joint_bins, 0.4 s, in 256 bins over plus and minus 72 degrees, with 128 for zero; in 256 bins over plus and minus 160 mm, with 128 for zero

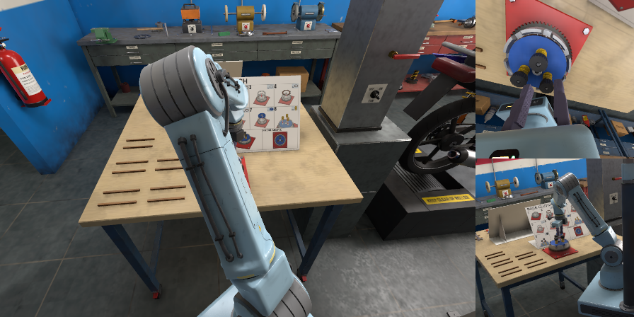R joints -6 30 -49 106 9 66 109, 467 -235 125, 1 -1 -100, -3 -100 1, 35. Torso joints 456. Head -40 42. Camera 4 131 610, 57 -48 -67, -64 -76 0

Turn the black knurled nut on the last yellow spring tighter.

141 123 149 131 119 119 69 124 128 128 128
